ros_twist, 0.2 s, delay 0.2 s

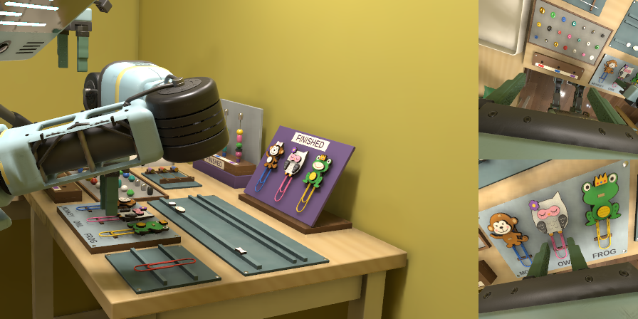R 383 -116 29, 1 0 -100, -17 -99 -1, 31. L 425 193 264, 0 0 -100, 0 -100 0, 110. Base. Camera -38 -1115 346, 57 80 -20, 82 -57 5

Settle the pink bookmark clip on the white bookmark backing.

right_twist: {linear: {x: -0.001, y: 0.000, z: -0.018}, angular: {x: 0.00, y: 0.00, z: 0.00}}
right_gripper: {position: 0.031}
left_twist: {linear: {x: 0.000, y: 0.000, z: 0.000}, angular: {x: 0.00, y: 0.00, z: 0.00}}
left_gripper: {position: 0.110}
cmd_vel: {linear: {x: 0.000, y: 0.000}, angular: {z: 0.00}}
